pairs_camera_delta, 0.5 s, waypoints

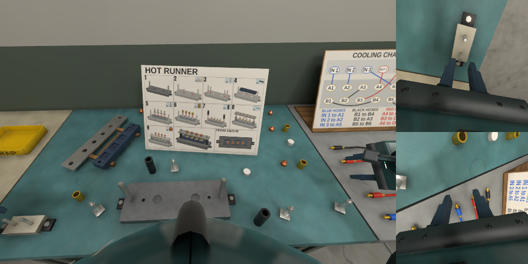R 459 104 489, 0 26 97, -3 -97 26, 42. L -482 202 391, -1 70 72, 4 72 -70, 26. Base. Camera 504, 0 -70 -71

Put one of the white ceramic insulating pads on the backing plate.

R: position x=-84 y=-97 z=+118 rotation rx=-27.8 ry=+0.7 rz=-0.1 | L: position x=+0 y=+0 z=+0 | base forward=+0 left=+0 turn_left=+0.0
